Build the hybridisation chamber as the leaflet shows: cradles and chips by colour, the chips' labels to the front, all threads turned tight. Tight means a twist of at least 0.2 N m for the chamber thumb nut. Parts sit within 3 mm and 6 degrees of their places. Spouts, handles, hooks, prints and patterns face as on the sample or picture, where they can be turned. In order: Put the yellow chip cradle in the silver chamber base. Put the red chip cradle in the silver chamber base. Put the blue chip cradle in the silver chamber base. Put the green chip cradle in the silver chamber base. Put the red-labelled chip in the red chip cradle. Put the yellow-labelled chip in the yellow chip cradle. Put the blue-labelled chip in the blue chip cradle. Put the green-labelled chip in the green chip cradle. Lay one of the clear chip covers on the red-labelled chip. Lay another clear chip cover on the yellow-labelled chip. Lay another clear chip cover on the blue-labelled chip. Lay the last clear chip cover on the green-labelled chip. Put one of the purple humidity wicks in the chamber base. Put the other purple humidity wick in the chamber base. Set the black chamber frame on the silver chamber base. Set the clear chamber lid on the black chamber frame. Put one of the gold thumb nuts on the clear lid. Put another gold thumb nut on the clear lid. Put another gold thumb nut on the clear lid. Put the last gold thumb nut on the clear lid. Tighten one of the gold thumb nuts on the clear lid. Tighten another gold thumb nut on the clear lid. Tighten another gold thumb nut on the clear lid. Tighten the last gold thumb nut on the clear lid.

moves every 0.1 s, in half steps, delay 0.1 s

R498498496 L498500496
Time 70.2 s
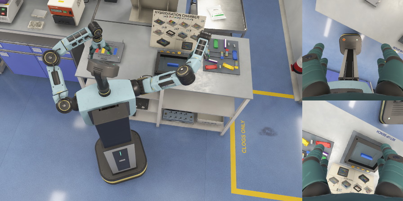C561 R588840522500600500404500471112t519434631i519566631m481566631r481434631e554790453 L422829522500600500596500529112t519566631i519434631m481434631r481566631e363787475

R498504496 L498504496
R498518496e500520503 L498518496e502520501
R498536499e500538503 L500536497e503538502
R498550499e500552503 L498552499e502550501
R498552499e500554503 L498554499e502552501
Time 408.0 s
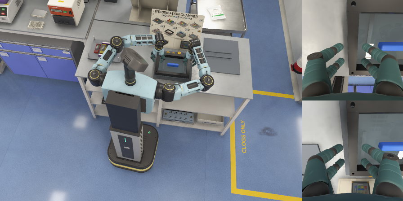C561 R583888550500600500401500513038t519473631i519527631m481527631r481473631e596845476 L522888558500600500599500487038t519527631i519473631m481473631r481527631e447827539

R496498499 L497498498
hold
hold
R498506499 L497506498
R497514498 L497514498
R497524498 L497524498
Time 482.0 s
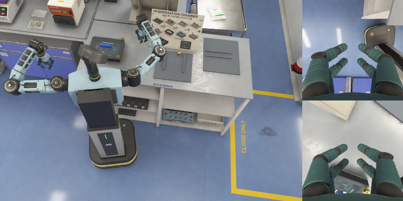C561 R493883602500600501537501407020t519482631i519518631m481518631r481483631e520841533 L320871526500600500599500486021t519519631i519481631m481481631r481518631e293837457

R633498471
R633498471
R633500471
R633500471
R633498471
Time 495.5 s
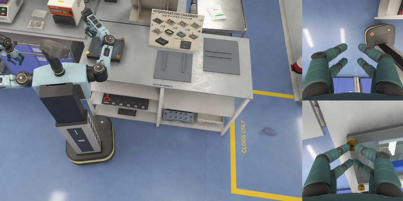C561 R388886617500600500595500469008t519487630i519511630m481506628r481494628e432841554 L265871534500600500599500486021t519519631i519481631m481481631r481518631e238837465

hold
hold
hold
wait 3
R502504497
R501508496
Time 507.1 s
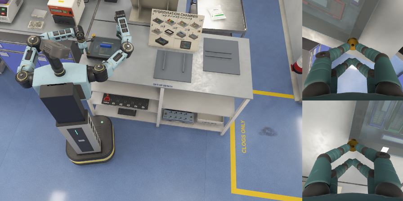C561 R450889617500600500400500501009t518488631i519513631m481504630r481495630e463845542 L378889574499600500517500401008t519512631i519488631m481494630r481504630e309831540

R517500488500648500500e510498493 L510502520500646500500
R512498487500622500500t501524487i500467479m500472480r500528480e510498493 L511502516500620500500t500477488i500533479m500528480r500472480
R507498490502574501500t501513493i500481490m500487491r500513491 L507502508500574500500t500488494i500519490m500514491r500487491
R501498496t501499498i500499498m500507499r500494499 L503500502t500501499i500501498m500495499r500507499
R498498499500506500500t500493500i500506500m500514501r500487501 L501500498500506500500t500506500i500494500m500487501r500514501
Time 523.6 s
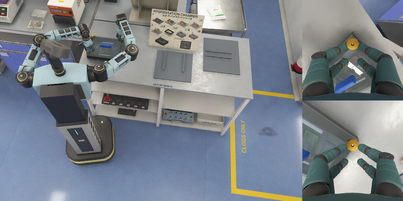C561 R452889609500600500584500555021t518481631i519519631m481518631r481482631e472842535 L386889579500600500430500571021t519519631i519481631m481482631r481518631e321825538

R509502517500358500500 L478504503500358500500e491484498
R505502516500380500500t500505500i500496500m500496500r500505500 L478504499500380500500t500495500i500505500m500505500r500495500
R502502511500418500500 L484502498500418500500
R499500504501456498500t500505500i500496500m500496500r500505500 L490500497500456500500t500495500i500505500r500495500
R498500499t500505500i500496500m500496500r500505500 Lt500495500i500505500m500505500r500495500
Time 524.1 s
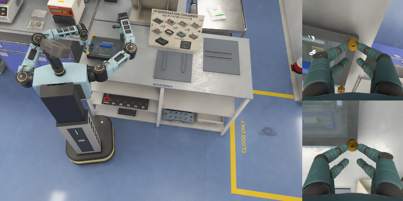C561 R454890613500600500504500600014t518485631i519516631m481515631r481485631e469842538 L382890580500600500401500483014t519515631i519485631m481486631r481515631e318821538

Rt500505500i500496500m500496500r500505500 Lt500494500i500505500m500505500r500495500
Rt500505500i500496500m500496500r500505500 Lt500494500i500506500r500495500
Rt500506500i500498500m500496500r500505500 Lt500499500i500506500m500505500r500495500
Rt500501499i500500499m500496500r500505500 Li500501499m500505500r500495500
R498502499500508500500m500496500r500505500 L501504498500508500500m500505500r500495500
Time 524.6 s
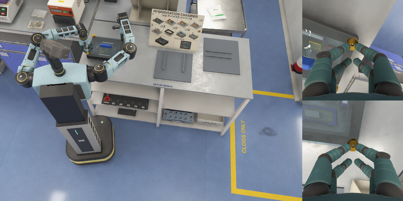C561 R454889613500600500499500600008t518489632i519513632m481511631r481491631e469842538 L381889580500600500402500479008t519512632i519488632m481491631r481509631e318821538

R496502492500550500500t500500499m500496500r500503500 L507504498500550500500t500491497i500511496m500506497r500493497
R495500484500596500500r500501500 L515502497500596500500t500482492i500525488m500519488r500480488
R490500480500630500500t500510496i500487495m500487493r500514492 L519502495501632498500t500475486i500536477m500530478r500469477
R486500479500644500500t500519491i500474487m500475484r500527483 L522502491501646498500t499473484i500538474m500532476r500468475
R482500481500648500500t500525485i500465478m500467475r500534473 L519502485501650498500m500531477r500469476
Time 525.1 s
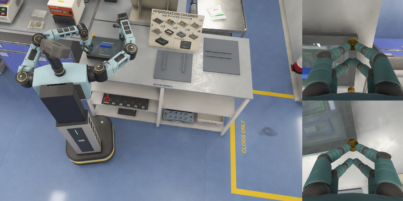C561 R453889611500600500542500591008t518489631i519513630m481507631r481495631e471842536 L384889580500600500402500522007t519512632i519489632m481495630r481505630e320823538

R479500484500650500500r500533475 L516502482500650500500
R477500490500650500500m500469477e500500500 L511502478500652500500
R475500493500650500500 L508502476500652500500
R476500499500648500500 L502502474501652498500
R476500502500648500500 L497502475501650498500
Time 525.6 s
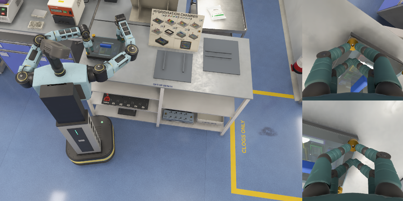C561 R449890608500600500600500504007t519489631i519513630m481506630r481496630e472843535 L387889576500600499475501597007t519511632i519488632m481495630r481504630e321826538

R478500509500650500500 L491502476501650498500
R480500513502650501500 L487502478501652498500
R483500515502650501500 L482502481501652498500
R488500516502648501500 L479502484500652500500
R493500520500648500500 L477502490500652500500
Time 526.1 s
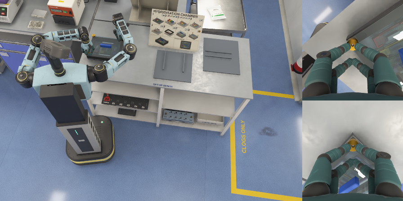C561 R445890611501600500549500413007t519489631i519513630m481506630r481496630e468844538 L386889572500600500575500566007t519511632i519488632m481495630r481504630e316827539

R497500520500650500500 L475502496501652498500
R503500520500650500500 L474502501500652497500
R507500518502650501500 L475502506501652498500
R512500514500650500500 L479502511500652500500
R514500511500650500500 L481502515500652500500
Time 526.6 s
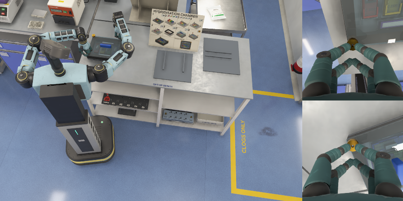C561 R446890616500600500445500416007t519489631i519512630m481506630r481496630e464844542 L381890571500600500593500463007t519511632i519488632m481495630r481504630e311829540

R517500508500650500500 L485502519500652500500
R519500502500650500500 L489502522498650499500
R520500497500648500500 L496502522498650499500
R520500493500648500500 L500502523500652500500
R517500488500650500500 L506502522501652498500
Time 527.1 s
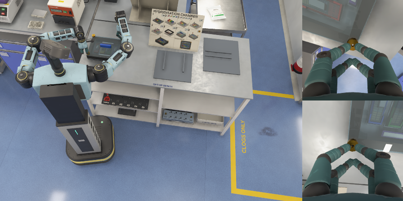C561 R450890617500600500401500511007t519489631i519512630m481506630r481496630e463845542 L378890575500600500510500400007t519512632i519489632m481495630r481504630e309831540

R515500484500642500500t500525486i500467479 L510502520501644498500i500537474r500470477
R510500487500600500500t500518490i500475485m500478485r500523484 L508502513500602500500t500480489i500529482m500522485r500479485
R503500492500552500500t500504497i500492496m500497496r500503496 Lt500495496i500509494m500503496r500498496
R498498496500516500500t499494500i500505500m500511501r500487500 L502500501500518500500t500506499i500495499m500488501r500512501
R497498498500498500500t499493500i500507501m500512501r500486501 L498500499500498500500t499507500i500492500m500487502r500513502
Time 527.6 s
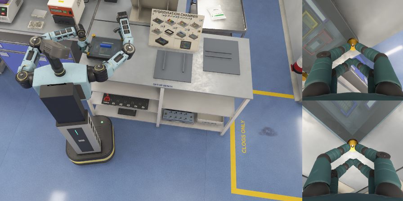C561 R453890616500600500443500582007t519488631i519512630m481506630r481496630e465846540 L379890579500600500430500428007t519512631i519489631m481495629r481506630e313832540

R496494499500478500500t500492501i500509502 L495496494500476500500t499507501i500490501r500511502
R493492502500454500500t500495501i500505501m500506501 L493494490500454500500i500494501
R488492506500418500500t500499500 L491494486500420500500t500501500i500498500
R484494508500388500500t500501500 L492494481500390500500e490486500
R480496507500368500500 L493496477500368500500m500499500
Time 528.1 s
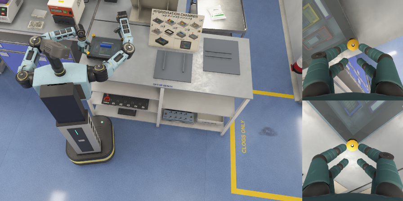C561 R452889616500600500426500568022t519480631i519519631m481518631r481482631e464845541 L379889578500600500448500415022t518519631i519481631m481482631r481518631e312832540

R478498503500362500500 L495498476500360500500
R476498499502358501500 L501498476500358500500
R475498493502358501500 L507500475500358500500
R478498489500358500500 L510498477500358500500
R479498484501358498500 L513498480500358500500
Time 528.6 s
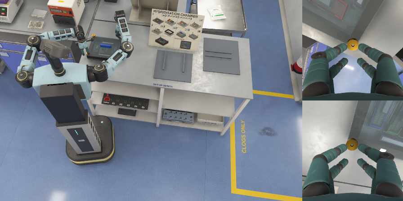C561 R448889617500600500407499464021t519481631i519519631m481518631r481482631e463844542 L379889573500600500553500415021t518519631i519481631m481482631r481518631e310829540

R482498481501358498500 L517498485500358500500
R486498479500358500500 L518500489500358500500
R490498477500358500500 L520500493500358500500
R494498475500358500500 L520498497500358500500
R499498474500358500500 L520498503500358500500
